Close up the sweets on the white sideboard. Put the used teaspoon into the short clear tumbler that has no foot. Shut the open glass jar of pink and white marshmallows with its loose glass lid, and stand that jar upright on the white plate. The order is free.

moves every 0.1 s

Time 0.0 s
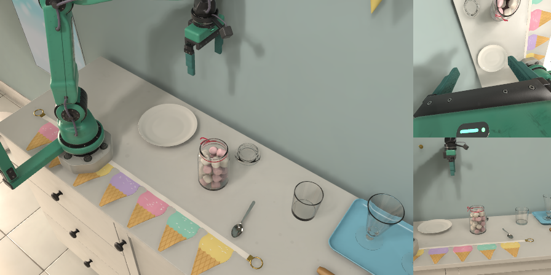C549 R494689484500600500439500421110

hold
R505507497500498500500
R512519492500495500500
R521533487500492500500
R527543482500489500500
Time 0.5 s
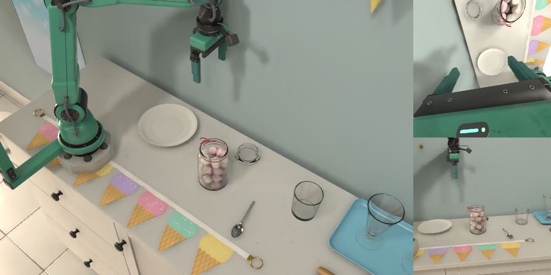C549 R498695482500600500444500417110

R532550480500486500500
R534553478500485500500
R535554478500484500500
R535554478500484500500
R535554477500484499500
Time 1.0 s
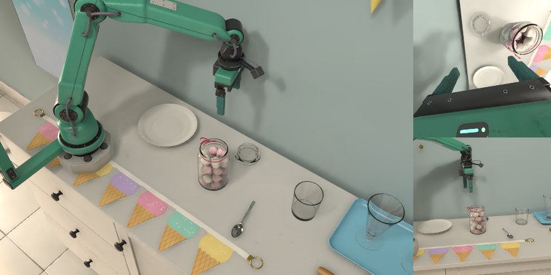C549 R511715474499600500461500408110

R535555478500484499500
R533555478500484499500
R531556480500485500500
R525554483500487500500
R519552488500491500500
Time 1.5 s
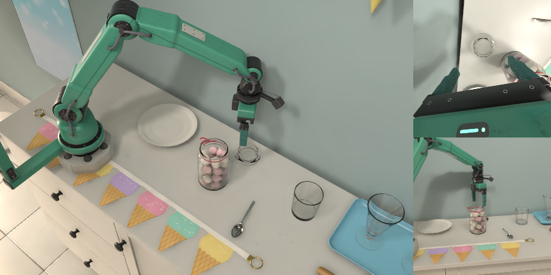C549 R525739465499600500483500401110

R511546493500494499500
R506540496
R503529499
hold
hold
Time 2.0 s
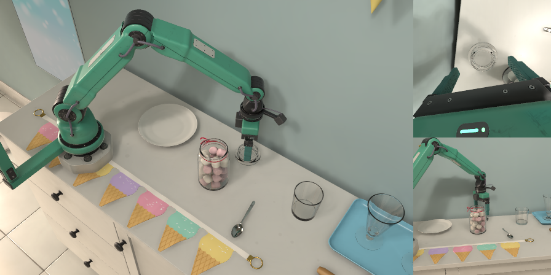C549 R527752464500600500487500401110

hold
hold
R500502500
R500510499
R500519498
R500524498
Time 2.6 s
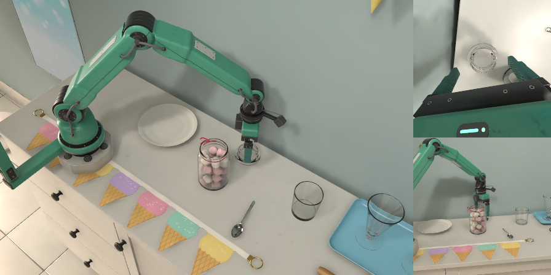C549 R527755464500600500487500401110

R500525499
R500522499
R500518500
R500511500
hold
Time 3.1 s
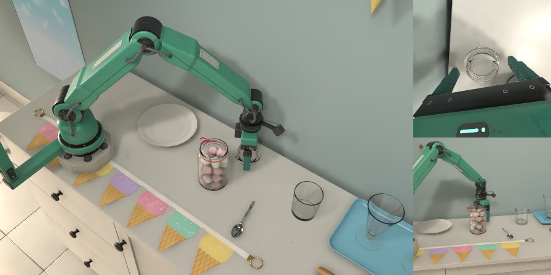C549 R527763464500600500487500401110

hold
R500500500500500500460
R500500500
hold
hold
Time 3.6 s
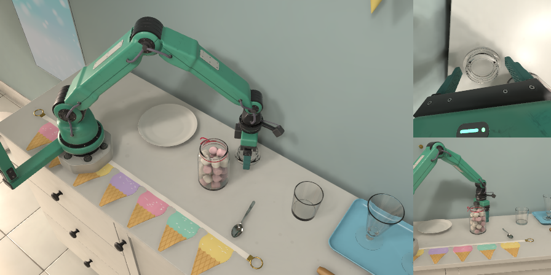C549 R527764464500600500487500401087

hold
hold
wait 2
R500485500
R500470500
R500451500
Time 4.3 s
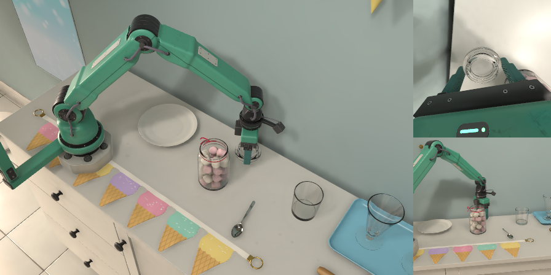C549 R527760464500600500487500401080

R499441499
R497434497500502500500
R493433494500505500500
R486436489500510501500
R480441483500515501500
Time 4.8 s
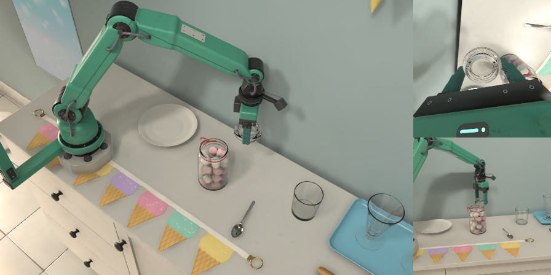C549 R525735462500600500482500402080

R475452478500519501500
R472464476500521500500
R470476475500523500500
R470483475500523500500
R470490476500523500500
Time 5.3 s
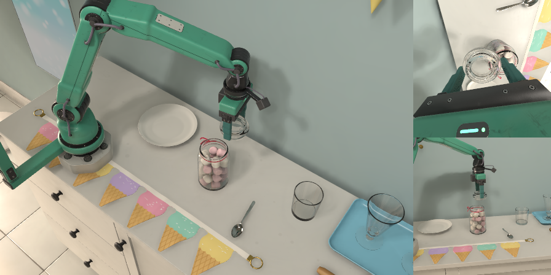C549 R513720451500600500452500412080

R471494477500522500500
R474498478500521500500
R477500480500519501500
R481501484500516501500
R485501487500512500500
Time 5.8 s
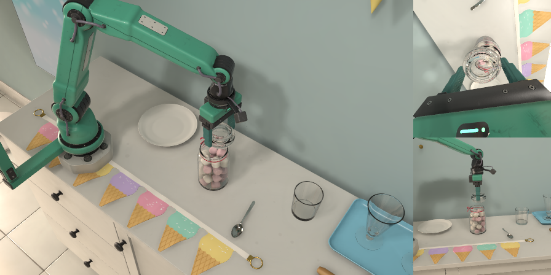C549 R503719443500600500430500429080

R490501492500508500500
hold
R498500499
hold
hold
R497508503
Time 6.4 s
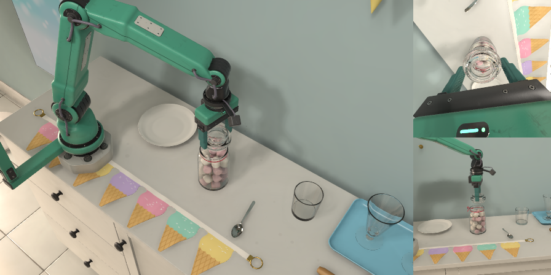C549 R502719441500600500426500432080

R494516506
R494522506
R497523504
R499521501
R500519500
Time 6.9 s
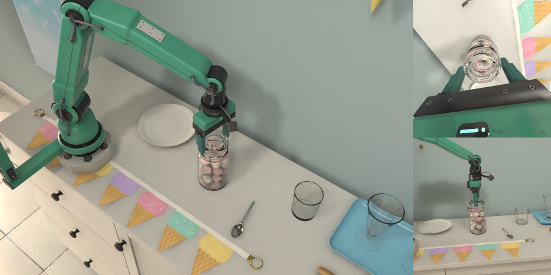C549 R500727443500600500426500432080

R500516500
R499514500
R499512500
R499512500
R499512500
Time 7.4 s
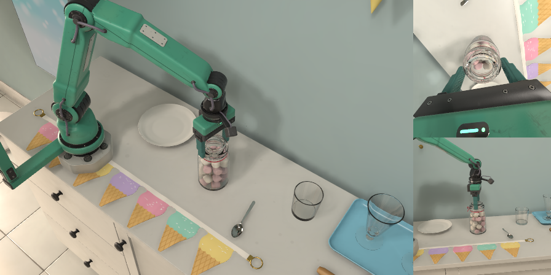C549 R500731443500600500426500432080

R499510500
R499505500
R500499500
R500497500
hold
hold
hold
R500500500
hold
hold
hold
R500500500500500500530
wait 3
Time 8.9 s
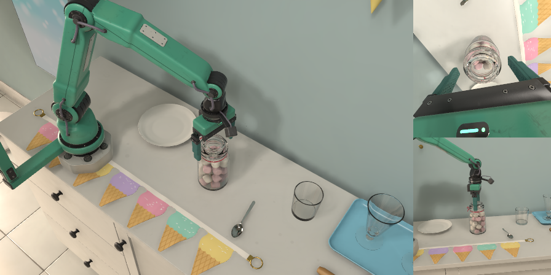C549 R500731443500600500426500432110

R500501500
R500508500
R500517500
R500525500
R500528500
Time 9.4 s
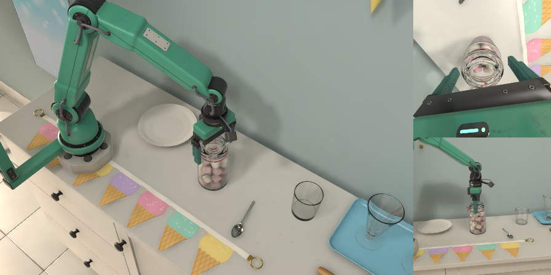C549 R500736443500600500426500432110

R500526500
R500522500
R500515500
hold
hold
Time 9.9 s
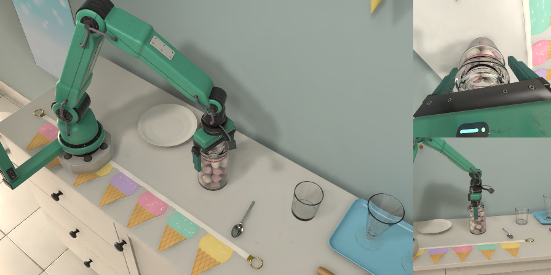C549 R500743443500600500426500432110

R500501500500500500473
hold
hold
hold
hold
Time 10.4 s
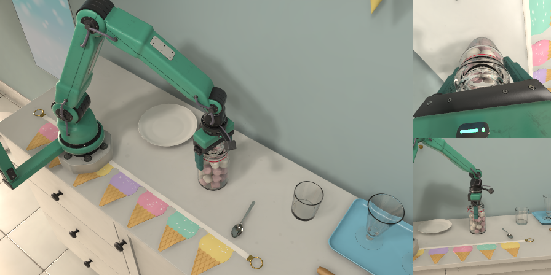C549 R500744443499600500426500432094

hold
hold
hold
R499488502
R496477506
R487468519500502499500
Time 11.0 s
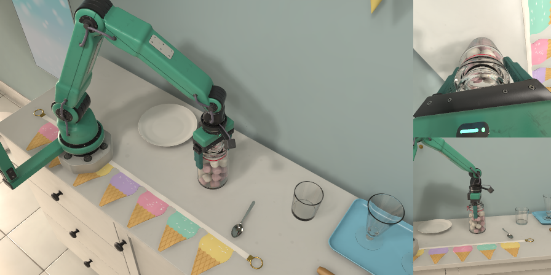C549 R499741444499600500426500432094

R478467532500504499500
R468476545500505500500
R464486551500505500500
R461494555
R460497556500502500500
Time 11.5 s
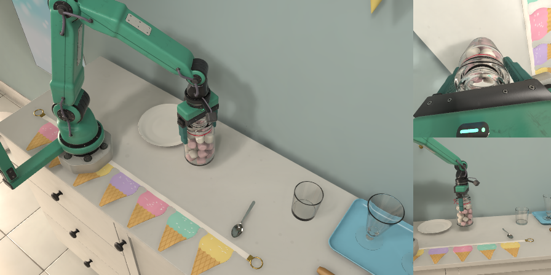C549 R489733458500600500423500437094

R460498556
R460499556
R460499555500498501500
R461499554500497501500
R465498550500496500500
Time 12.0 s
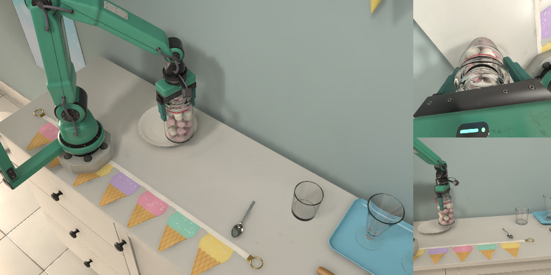C549 R471733483500600500423500436094

R469499544500496500500
R476504534500496500500
R483509524
R490508513500498500500
R496505506
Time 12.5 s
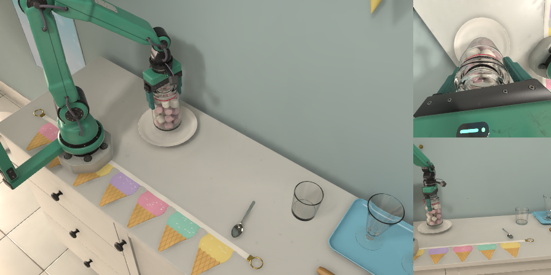C549 R461735496500600500426500433094

hold
R500499501
hold
hold
R500505500
R501511500
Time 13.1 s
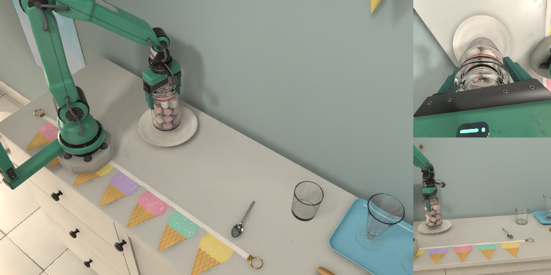C549 R461736496500600500426500432094

R500514500
R500513500
R500509500
R500506500
hold
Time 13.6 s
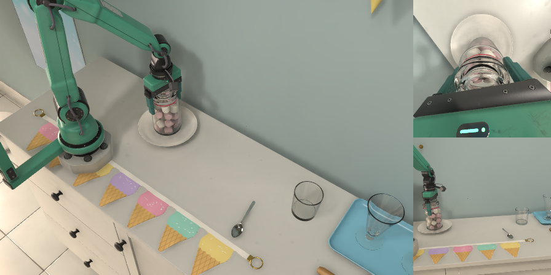C549 R461741496500600500426500432094

R500502500500500500515
hold
hold
hold
hold
hold
